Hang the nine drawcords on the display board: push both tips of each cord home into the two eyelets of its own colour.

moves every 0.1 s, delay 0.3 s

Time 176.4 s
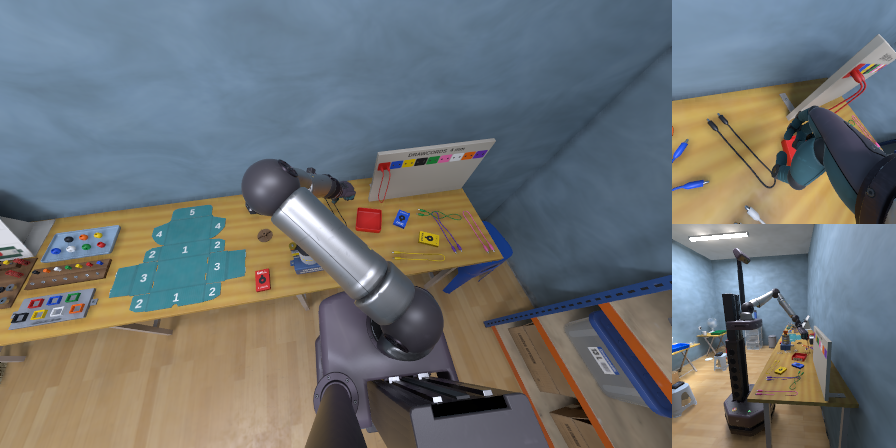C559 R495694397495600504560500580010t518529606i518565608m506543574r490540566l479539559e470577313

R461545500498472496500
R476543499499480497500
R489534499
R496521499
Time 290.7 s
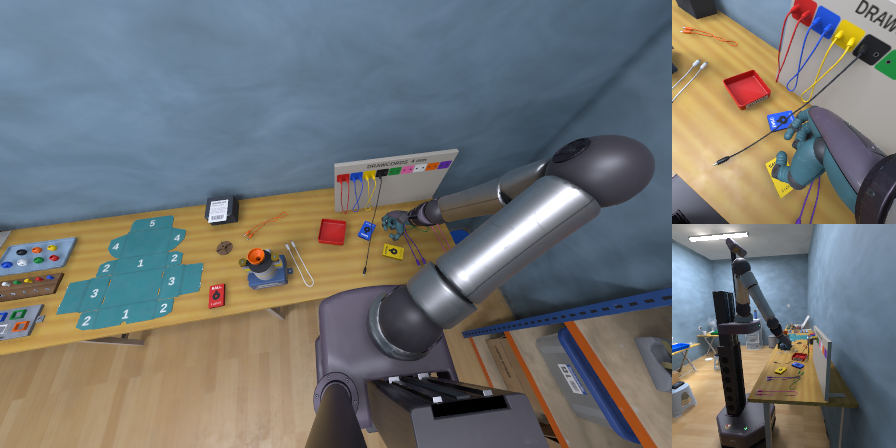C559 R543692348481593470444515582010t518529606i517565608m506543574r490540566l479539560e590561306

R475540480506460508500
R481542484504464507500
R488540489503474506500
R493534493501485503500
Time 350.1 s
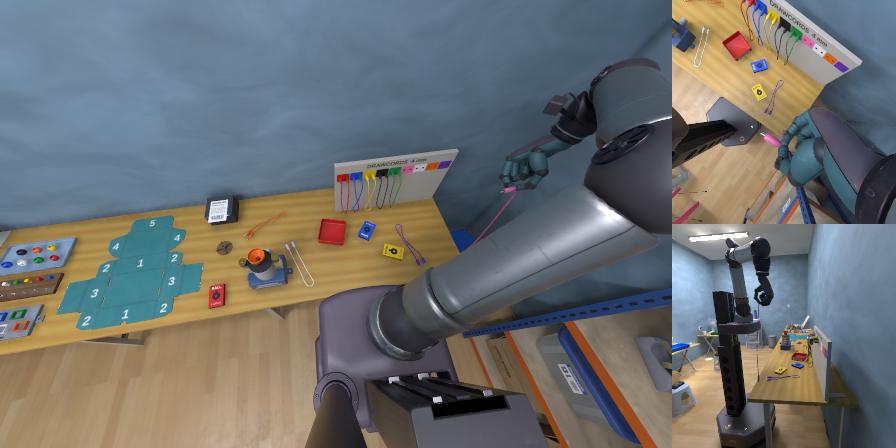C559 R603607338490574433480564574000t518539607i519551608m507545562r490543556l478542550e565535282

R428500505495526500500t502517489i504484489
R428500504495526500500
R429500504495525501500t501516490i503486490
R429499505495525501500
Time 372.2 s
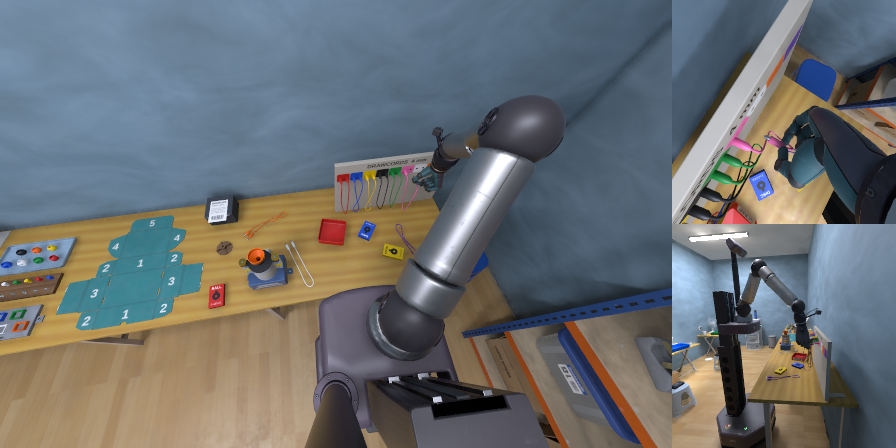C559 R576670397440580508580558517000t518537607i519554609m507545562r490544555l478542551e565554321

hold
hold
hold
hold
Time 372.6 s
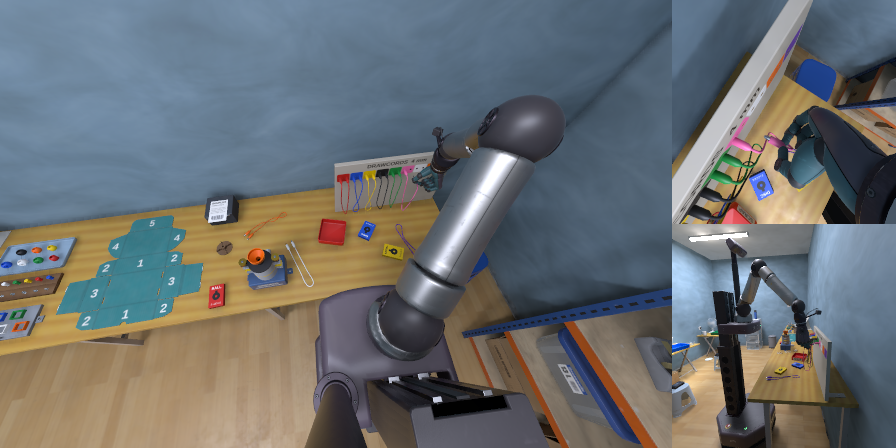C559 R576670397440580508580558517000t518537607i519554609m507545562r490544555l478542551e565554321

hold
hold
R499498505496500499500
R498498510491499498500
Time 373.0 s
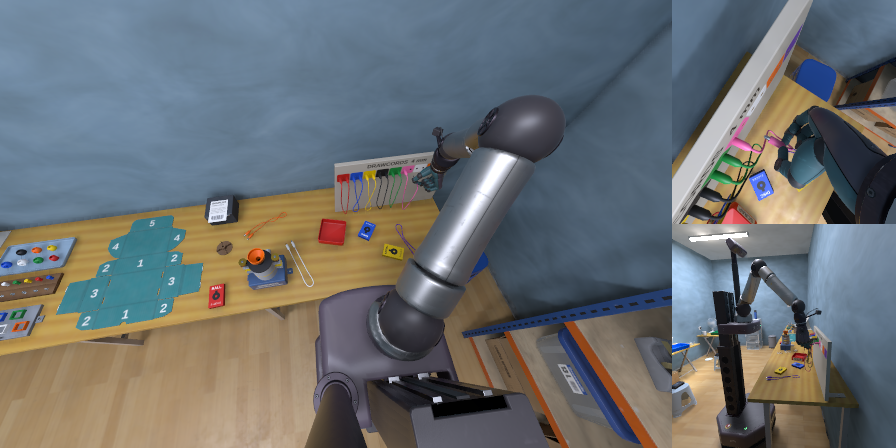C559 R576670397440580508580558517000t518537607i519554609m507545562r490544555l478542551e565554321

R497497515488499498500
R496498515487499498500
R497498513490499498500
R497499511
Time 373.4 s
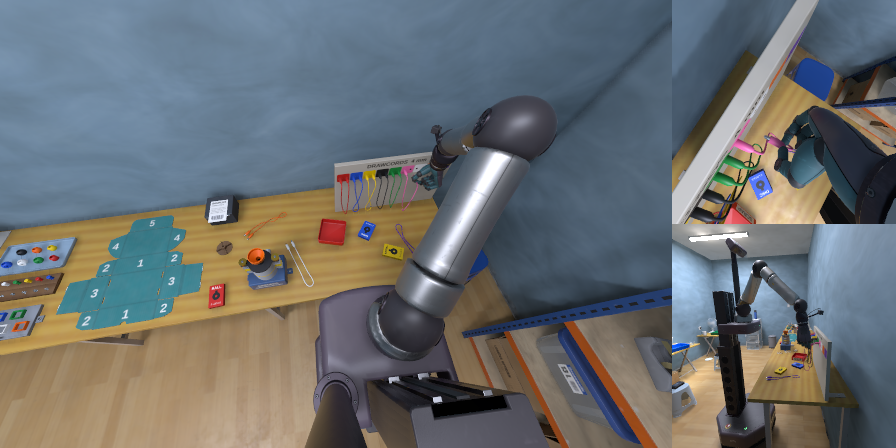C559 R575670399441581502580558513000t518537607i519554609m507545562r490544555l478542551e563557325

R498499509
R498499508
R499499507
R499499507
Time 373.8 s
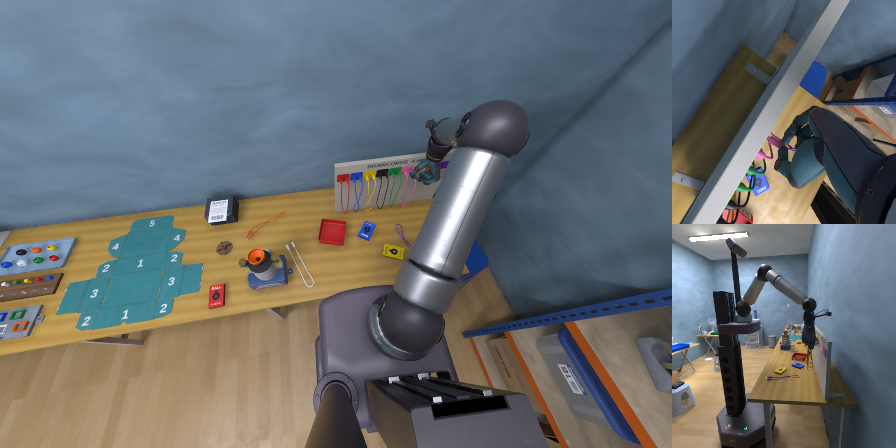C559 R575669403443582494581558509000t518537607i519554609m507545562r490544555l478542551e561561329

R499499507499501500500
R498499508499502500500
R497499510499503500500t502518489i504483488
R496499512498503500500t504521486i505480485
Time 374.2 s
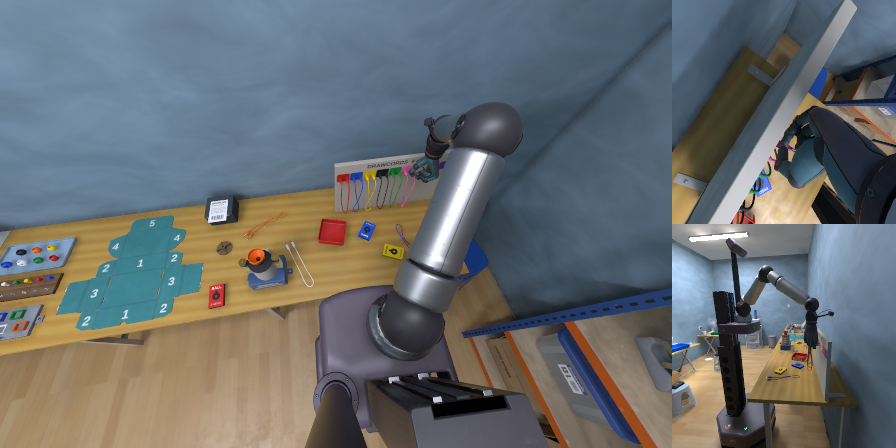C559 R574669405443582494581558508000t518537607i519554609m507545562r490544555l478542551e561563331

R495498514498503500500t505523483i505478482
R493497515498503500500t507526480i506475479
R491497515t508528478i507473477
R490498513t510530475i508471474
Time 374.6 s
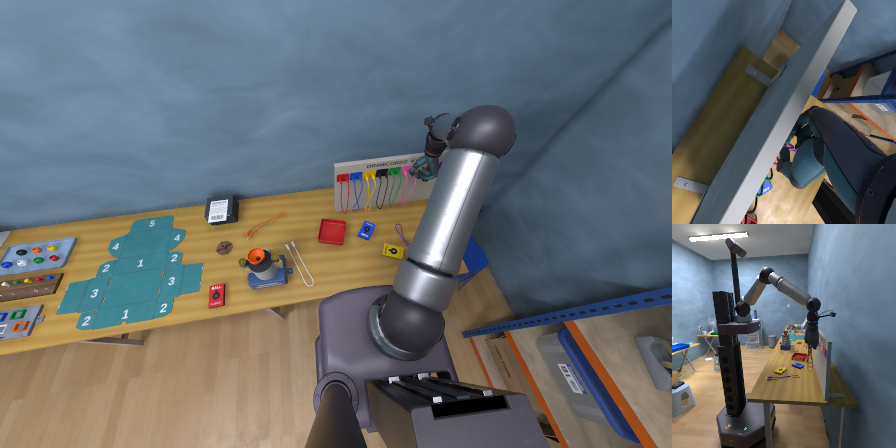C559 R575670407443582493582558504000t514537607i519555609m507545562r490544555l478542551e560566334

R490498508502498500500i508471473
R492499504504496500500i508469473
R494499500503496500500t512526477i507470475
Rt511517488i506474479
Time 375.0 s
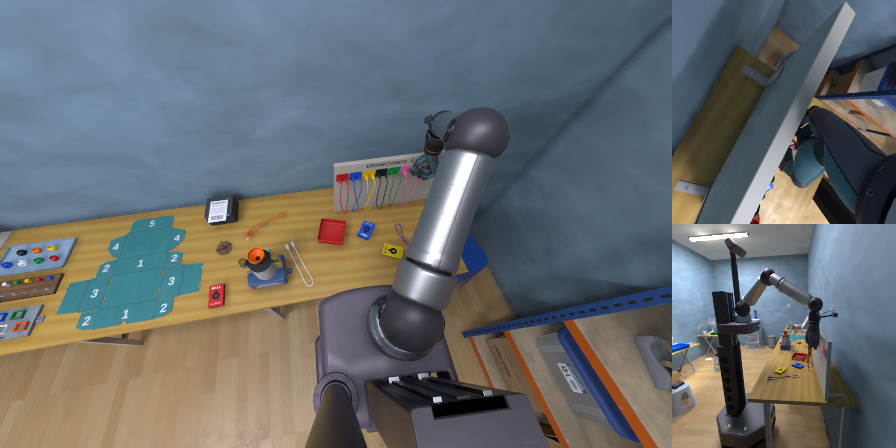C559 R574669409442581494582558501000t510541606i519556608m507545562r490544555l478542551e559567335

Rt510515492
R498498498t507510500i505481484
Rt505505506i504486488m500500499r500500499l500500499
Rt504502509i503488491m500501498r500501498l500501498
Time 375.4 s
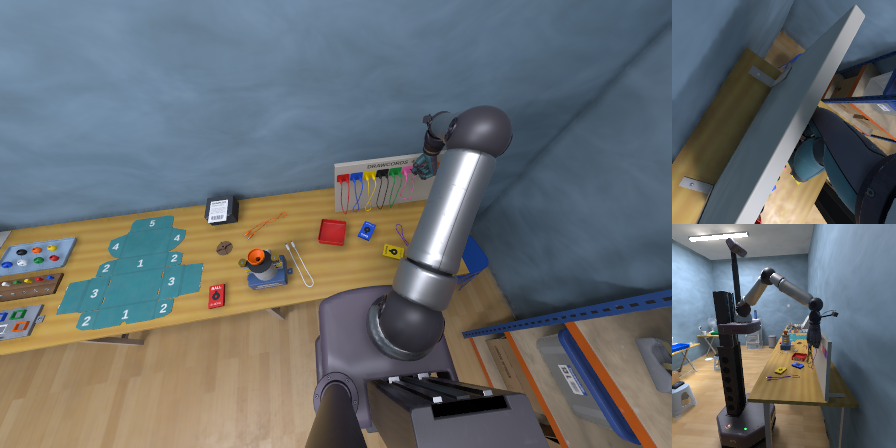C559 R573669408442582494581558505000t516556590i521543602m507546562r490544555l478542551e560565333

Rt503498510i502492493l500501499
Rt502497511i502493494m500500499r500500499
R500499498t501493511i501498497m500498502r500499501l500499501
R500499497t500484513i499510501m500496505r500498506l502497506
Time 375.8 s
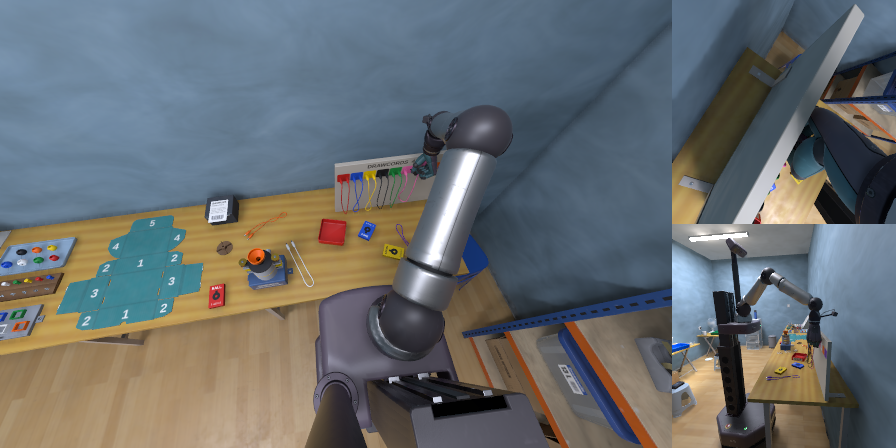C559 R573669408442582494581558505000t517556591i521543605m507547561r490544554l478543549e560565333

Rt499477513i497519502m499497511r500497507l502497508
R501499496t499475513i498519501m499499511r500498509l501498506
R504495495t499480511m499501509r500499504l500499503
R507491493m500501504l500500502
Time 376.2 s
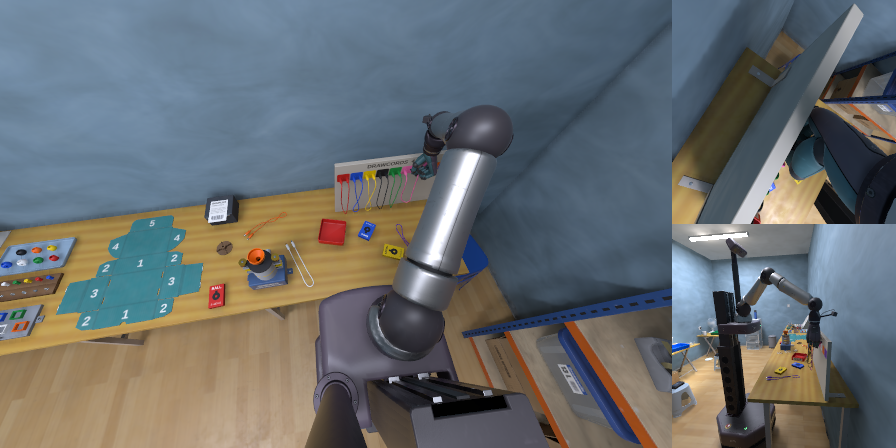C559 R574669408442582494581558505000t518550596i519553608m507543566r490542559l479540554e560565333

R511486486502501500500t501497501i500501500r500500502
R515484477505502501500l500500502
R517484462511504501500i500499500
R518486449516506502500r500500502
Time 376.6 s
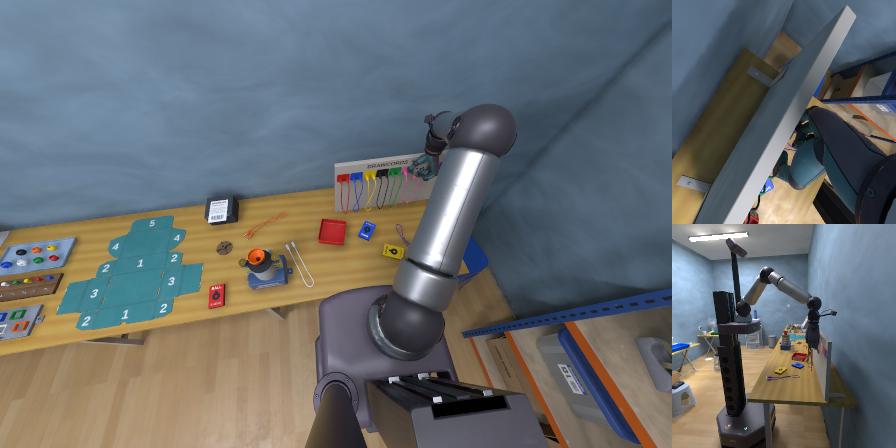C559 R576667405442582495581558506010t517530606i518566608m506544574r490541564l479539558e561563331

R516489443519507502500l500500501
R514491445518507502500
R511493457514505501500e513475456
R507495470510503501500e511485469
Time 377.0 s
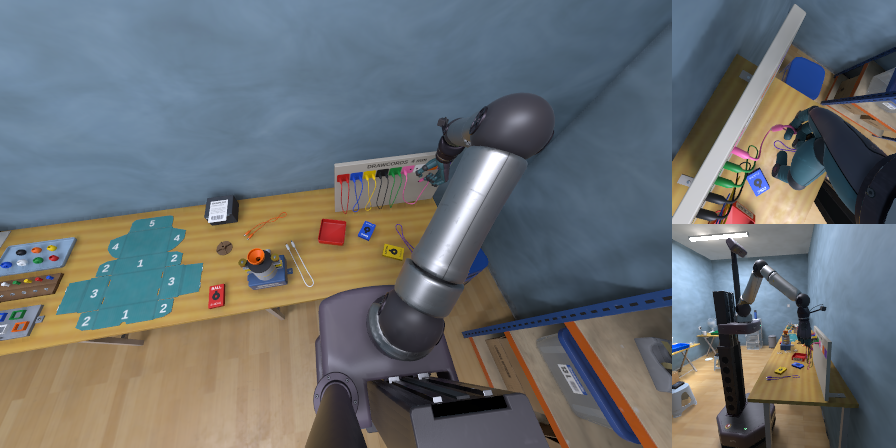C559 R581663393441580509581558509010t518530606i518565608m506544574r490541566l478539559e564551318

R504497483
hold
hold
hold
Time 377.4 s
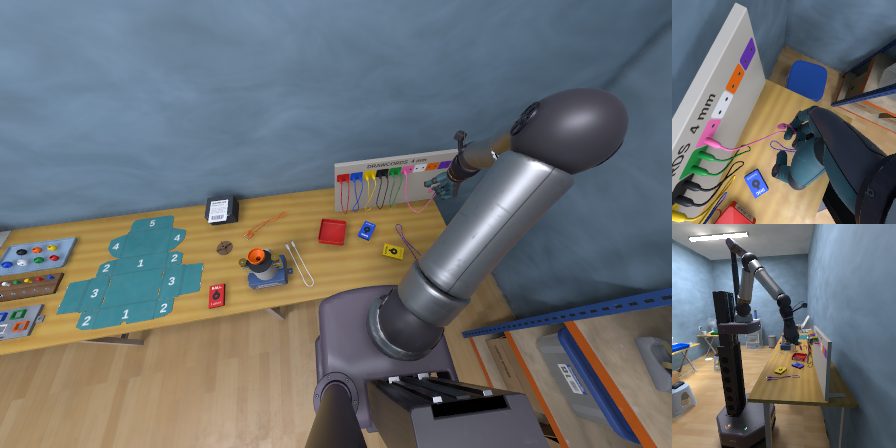C559 R583661383441577522581558514010t518530606i518565608m506544574r490541566l478539560e567544306

hold
hold
hold
hold
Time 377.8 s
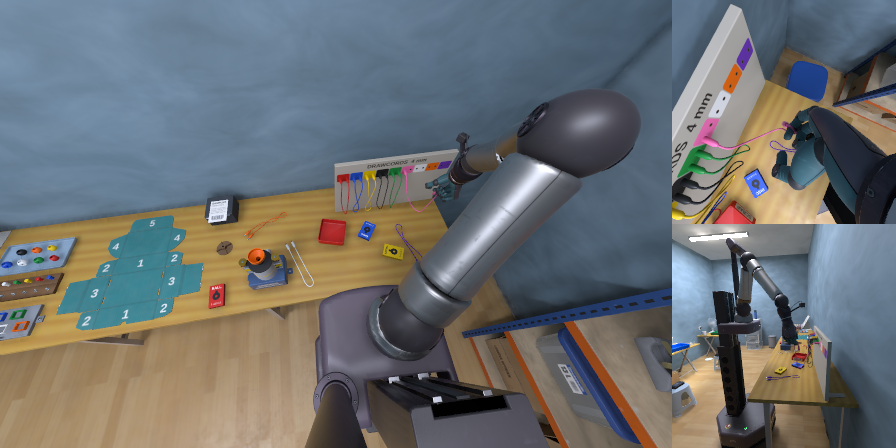C559 R584661382441577523580558514010t518530606i518565608m506544574r490541566l478539560e567544305

hold
hold
hold
hold
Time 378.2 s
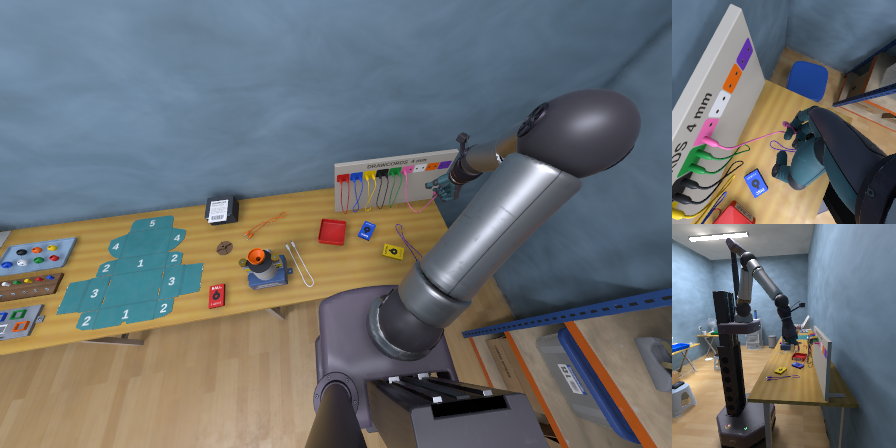C559 R584661382441577523580558514010t518530606i518565608m506544574r490541566l478539560e567544305

hold
hold
R499500498
hold
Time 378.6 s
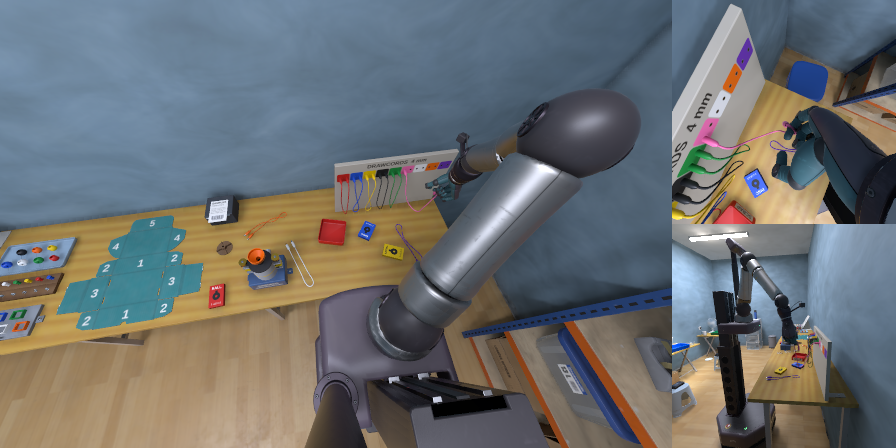C559 R584661382441577523580558514010t518530606i518565608m506544574r490541566l478539560e567544305

hold
hold
hold
hold
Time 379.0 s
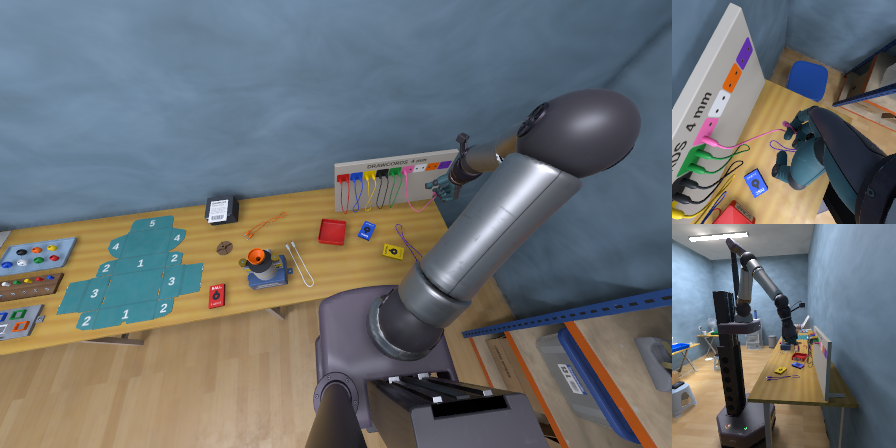C559 R584661382441577523580558514010t518530606i518565608m506544574r490541566l478539560e567544305

hold
hold
hold
hold
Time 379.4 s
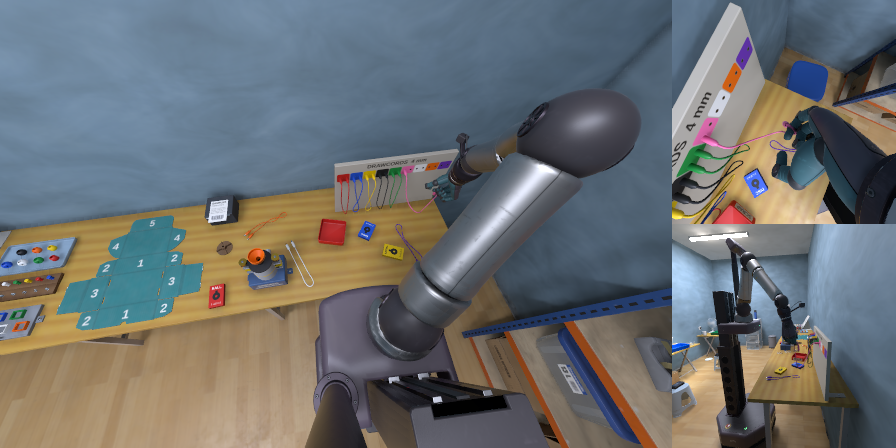C559 R584661382441577523580558514010t518530606i518565608m506544574r490541566l478539560e567544305

hold
hold
hold
hold
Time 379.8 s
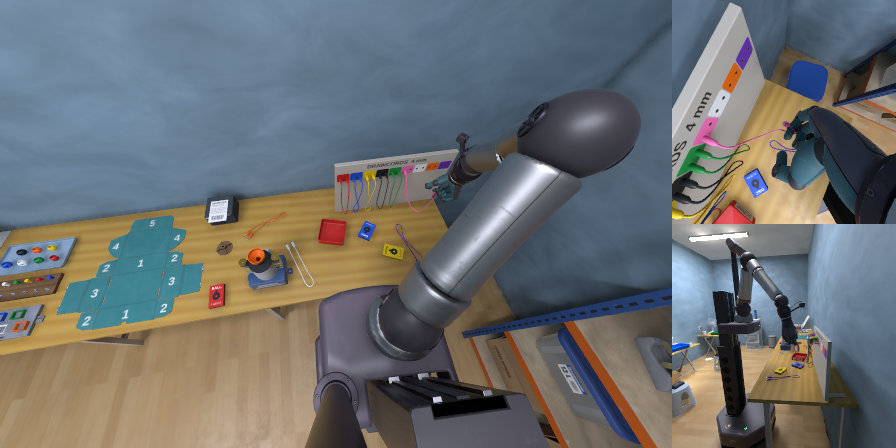C559 R584661382441577523580558514010t518530606i518565608m506544574r490541566l478539560e567544305

hold
hold
hold
hold
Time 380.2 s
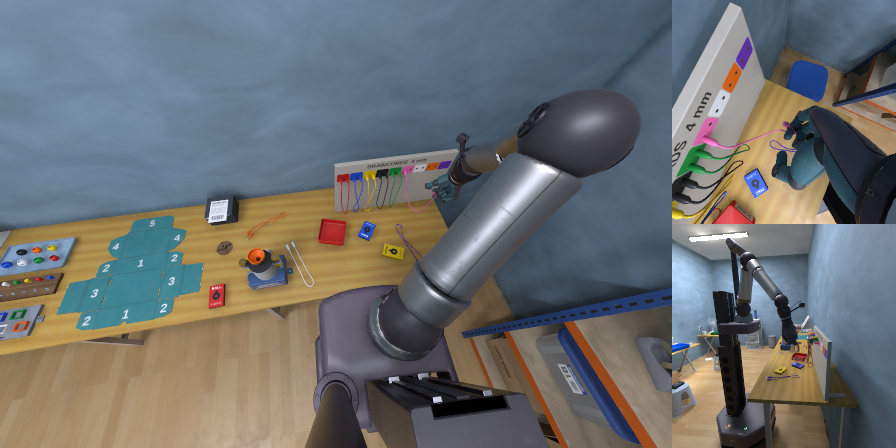C559 R584661382441577523580558514010t518530606i518565608m506544574r490541566l478539560e567544305

hold
hold
R492501512498499500500
R483503526497498500500
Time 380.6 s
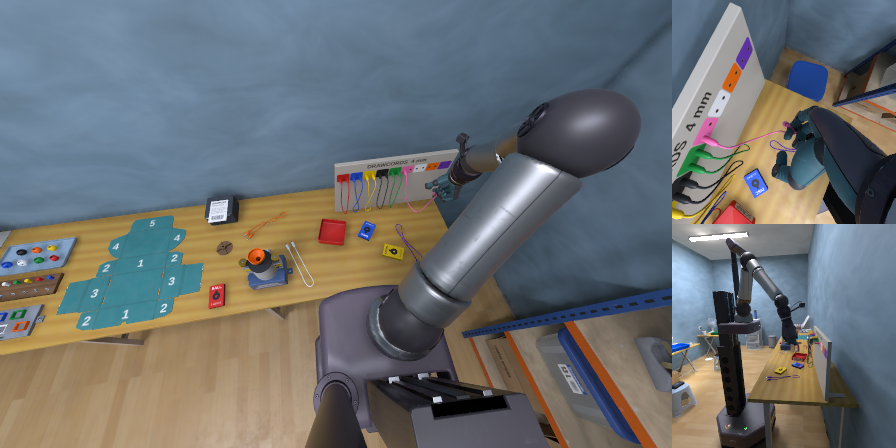C559 R584661382441577523580558514010t518530606i518565608m506544574r490541566l478539560e567544305

R473506542494496499500
R467509550493495499500
R464515548493495499500
R465520539495496499500
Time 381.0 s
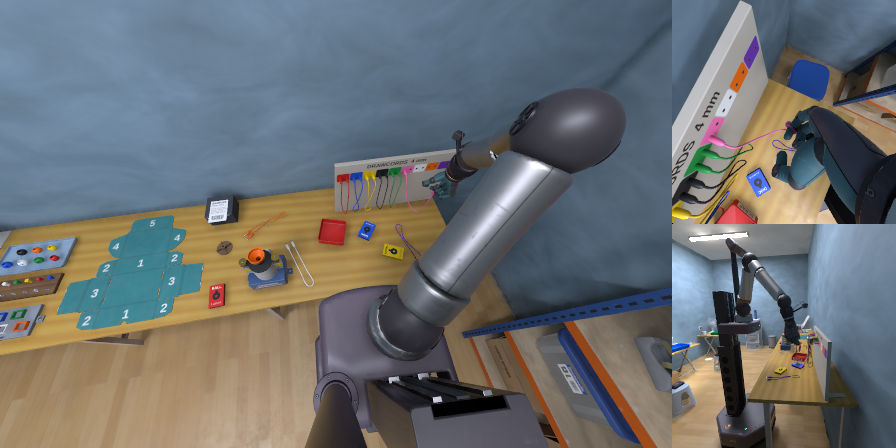C559 R580662388440578519580558514010t518530606i518565608m506544574r490541566l478539560e565546311

R472521524
R479519512
R486515505
R489512502
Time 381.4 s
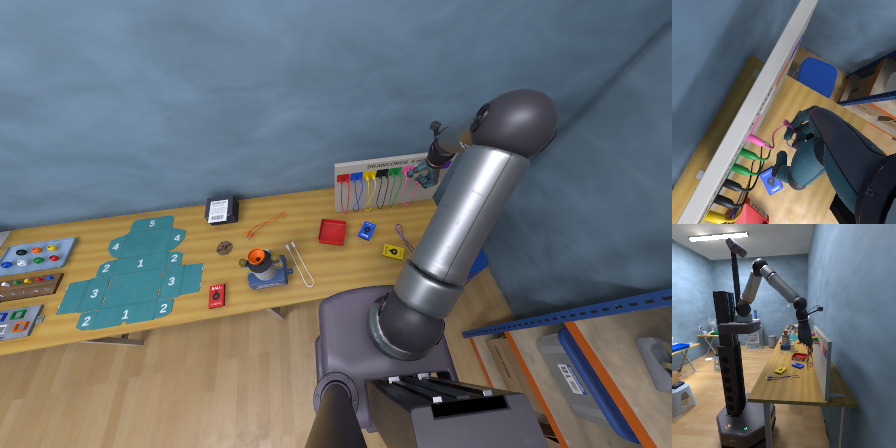C559 R569668401440579511580558514010t518530606i518565608m506544574r490541566l478539560e560554323

R493508500
R496504500
hold
Rt500504501i500495500
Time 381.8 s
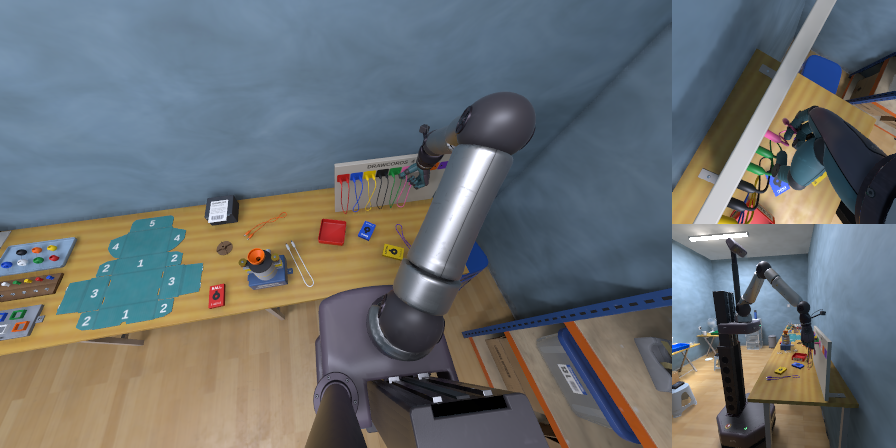C559 R565672403440579511580558514010t517530606i518565608m506544574r490541566l478539560e559556326

hold
Ri500495500
R499501499t501498500i501495500
Rt501498500i501495500
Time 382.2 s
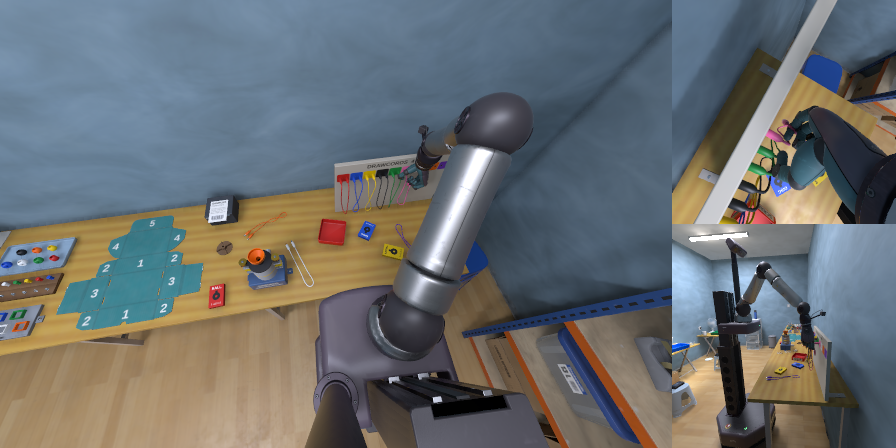C559 R565672403440579511580558514007t517531606i518562608m506544574r490541566l478539560e559556326

Ri501495500
Ri500495500
Ri500495500
Ri500495499
